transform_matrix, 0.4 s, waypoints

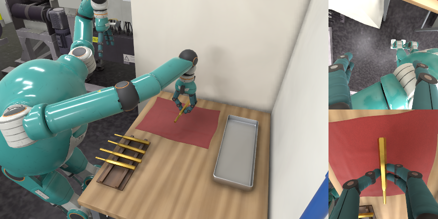R 564 124 944, -1 0 -100, 95 -32 -1, 8, tips 0 -13 144, 12 12 146, -12 12 146. L 170 328 1111, 0 -1 -100, 0 -100 1, 126, tips 0 75 145, 12 -74 147, -12 -74 147. Base. Camera 577 -738 1583, -9 79 -60, 99 12 1
right matrix: 0.319 0.948 -0.010 0.564 0.948 -0.319 -0.001 0.124 -0.004 -0.009 -1.000 0.944; gripper: 0.008; thumb: 0.000 -0.013 0.144; index: 0.012 0.012 0.146; middle: -0.012 0.012 0.146
left matrix: 1.000 -0.001 -0.001 0.170 -0.001 -1.000 -0.007 0.328 -0.001 0.007 -1.000 1.111; gripper: 0.126; thumb: 0.000 0.075 0.145; index: 0.012 -0.074 0.147; middle: -0.012 -0.074 0.147
base: 0.000 0.000 0.000

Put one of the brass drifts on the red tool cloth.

right matrix: 0.254 0.967 0.001 0.574 0.967 -0.254 -0.001 0.138 -0.001 0.002 -1.000 0.928; gripper: 0.000; thumb: 0.000 0.008 0.133; index: 0.012 -0.004 0.138; middle: -0.012 -0.004 0.138
left matrix: 1.000 -0.001 0.000 0.170 -0.001 -1.000 -0.009 0.328 0.000 0.009 -1.000 1.111
